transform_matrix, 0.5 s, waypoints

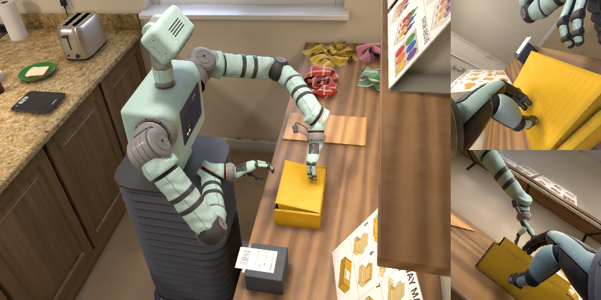R 315 24 83, 70 28 -65, 68 1 73, 49, tips 13 9 104, 18 70 106, 4 71 105. L 479 37 92, 9 -5 -99, -2 100 -6, 20, tips 11 -23 104, 18 -56 106, 3 -56 105. Base. Camera 590 -1094 1162, -27 72 -64, 96 26 -11
right matrix: -0.215 0.680 0.701 0.315 0.959 0.012 0.283 0.024 0.184 0.733 -0.655 0.083; gripper: 0.049; thumb: 0.013 0.009 0.104; index: 0.018 0.070 0.106; middle: 0.004 0.071 0.105
left matrix: -0.996 -0.016 0.089 0.479 -0.021 0.998 -0.053 0.037 -0.088 -0.055 -0.995 0.092; gripper: 0.020; thumb: 0.011 -0.023 0.104; index: 0.018 -0.056 0.106; middle: 0.003 -0.056 0.105
base: 0.000 0.000 0.000

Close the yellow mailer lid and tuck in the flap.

right matrix: -0.247 0.628 0.738 0.329 0.964 0.080 0.255 -0.074 0.102 0.774 -0.625 0.110; thumb: 0.013 0.008 0.104; middle: 0.004 0.070 0.105
left matrix: -0.996 -0.014 0.089 0.407 -0.019 0.998 -0.054 0.017 -0.088 -0.056 -0.995 0.108; gripper: 0.021; thumb: 0.013 -0.023 0.104; index: 0.018 -0.056 0.105; middle: 0.004 -0.056 0.106
